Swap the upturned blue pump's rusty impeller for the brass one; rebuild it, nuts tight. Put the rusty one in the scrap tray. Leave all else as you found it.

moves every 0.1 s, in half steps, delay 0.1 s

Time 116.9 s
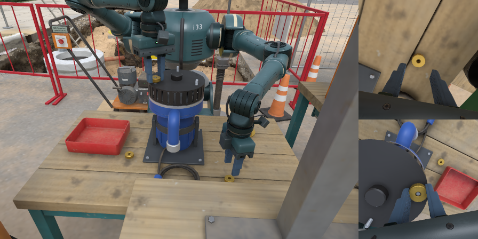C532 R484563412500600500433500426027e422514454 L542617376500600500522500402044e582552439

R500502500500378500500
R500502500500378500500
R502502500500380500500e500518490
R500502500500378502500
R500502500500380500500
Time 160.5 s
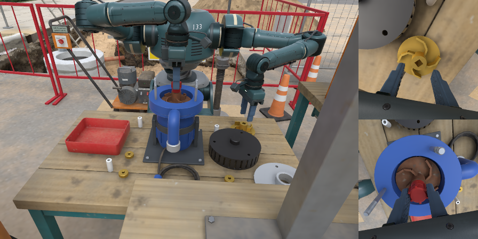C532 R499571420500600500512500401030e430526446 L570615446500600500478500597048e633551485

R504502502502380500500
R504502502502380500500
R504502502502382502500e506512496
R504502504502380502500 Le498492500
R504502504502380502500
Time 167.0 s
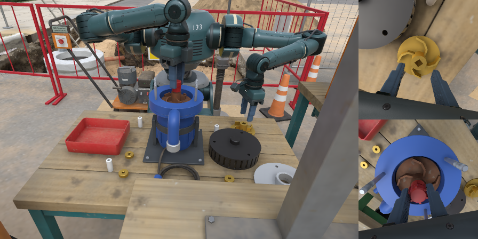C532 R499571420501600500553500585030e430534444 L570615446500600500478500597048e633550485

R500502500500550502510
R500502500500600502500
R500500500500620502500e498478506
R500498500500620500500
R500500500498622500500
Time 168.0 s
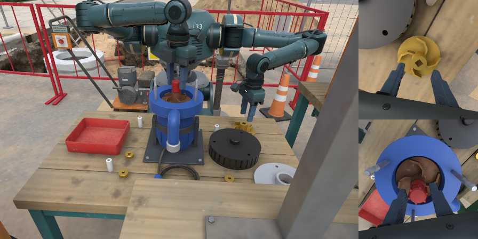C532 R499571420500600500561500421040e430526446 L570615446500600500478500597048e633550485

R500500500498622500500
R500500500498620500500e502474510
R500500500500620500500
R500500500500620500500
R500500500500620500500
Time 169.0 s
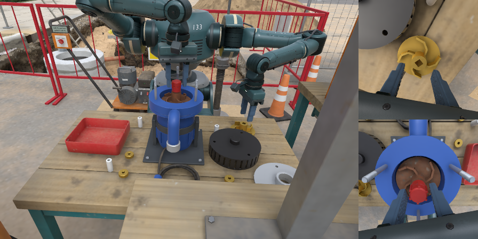C532 R500571420500600500400500502040e432513452 L570615446500600500478500597048e633550485

R500500500500620500500
R500498500498620500500
R500500500498620500500
R500500500500604500460
R500500502502522500500
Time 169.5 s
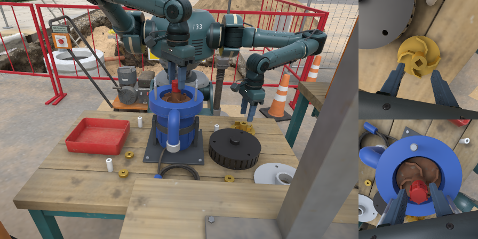C532 R500571420500600500448500585039e434506456 L570615446500600500478500597048e633550485

R500500500500432500500
R500500500500388500500
R500500500500380500500
R500500500502380500500e490526486
R500500500502380500500
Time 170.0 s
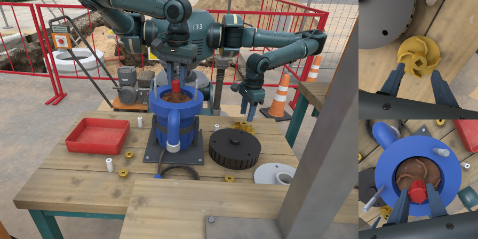C532 R500571420500600500405500531030e433510453 L570615446500600500478500597048e633550485

R500500500502380500500
R500500500502378500500
R500500500502378500500
R500500500502378500500
R500500500502380502500e500520490
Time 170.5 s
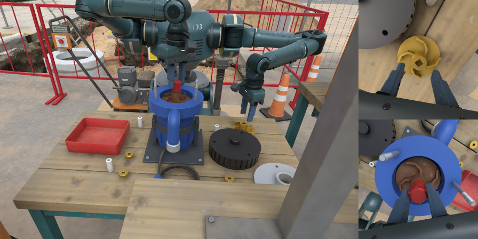C532 R499571420501600500430500428030e430518450 L570615446500600500478500597048e633550485

R500500500502380502500
R500500500502378502500
R500500500502380500500
R500500500502378500500
R500500500502380502500e502516494
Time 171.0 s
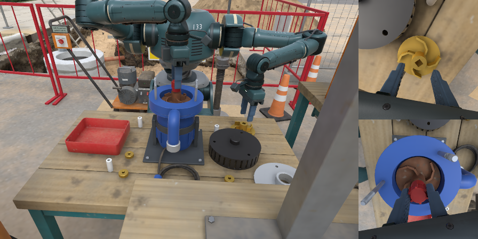C532 R499571420500600500534500406030e430524447 L570615446500600500478500597048e633550485

R500500500502378502500
R500500500502380502500
R500500500502380502500
R500500500500380502500
R500500500500378502500e504512496
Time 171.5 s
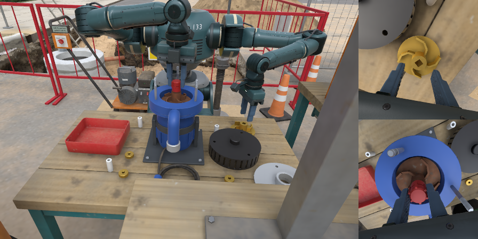C532 R499570420501600500599499490030e430530445 L570615446500600500478500597048e633550485

R500500500500380502500
R500500498500380502500
R500500498500386502500
R500500498500428502500
R500500498500474502500
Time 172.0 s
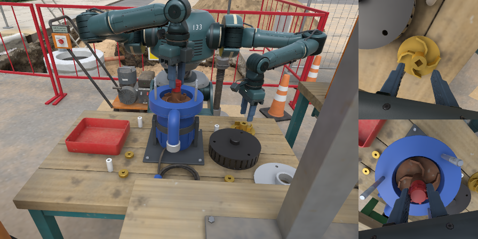C532 R499570420501600500555500583030e430534443 L570615446500600500478500597048e633550485

hold
hold
R500500498500550502510
R500500500500600502500e496482506
R500500500500620502500
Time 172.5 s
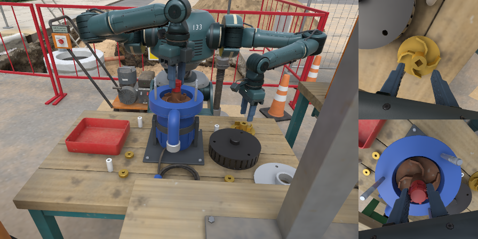C532 R499570420500600500572500569035e431534444 L570615446500600500478500597048e633550485

R500500500500622500500
R500502500500620500500
R498500500498622500500
R500500500498620500500e500476508
R500500500500620500500
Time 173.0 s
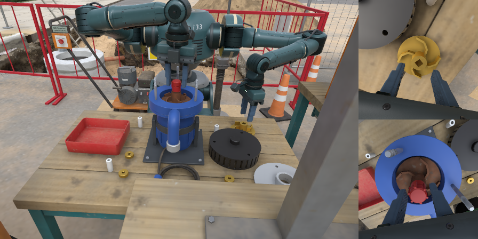C532 R499571420500600500594500465040e430529445 L570615446500600500478500597048e633550485

R500500500500622500500
R500500500500620500500
R502500500500620500500
R500498500500622500500e502474510
R500498500498622500500
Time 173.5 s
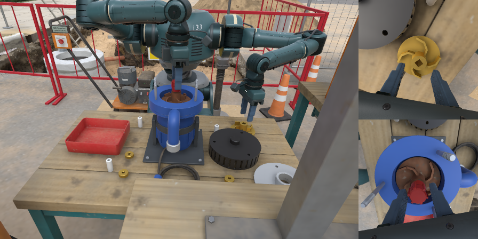C532 R500571420500600500509500400040e430524447 L570615446500600500478500597048e633550485

R500500500498622500500
R500500500500620500500
R500500500500620500500e506472512
R500500500500620500500
R500500502500620500500
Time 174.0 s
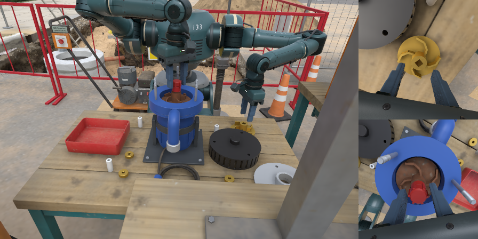C532 R500571420500600500414500449040e431517450 L570615446500600500478500597048e633550485

R500500500498620500500
R500498500498620500500
R500498500500620500500e511468518
R500500500500620500500
R500500500500620500500
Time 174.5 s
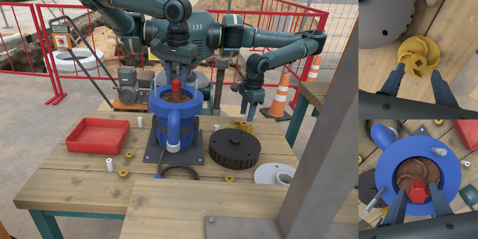C532 R500571420500600500417500555040e433510454 L570615446500600500478500597048e633550485

R500500500500604500460
R500500500500522500500
R500500500500432500500
R500500500500386500500
R500500500500378500500e488526484
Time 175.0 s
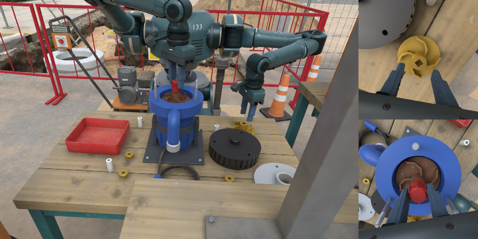C532 R500570420500600500420500561031e433509454 L570615446500600500478500597048e633550485

R500500500502380500500
R500500498502382500500
R500500498500380500500
R500500500500378500500
R500502500500378500500
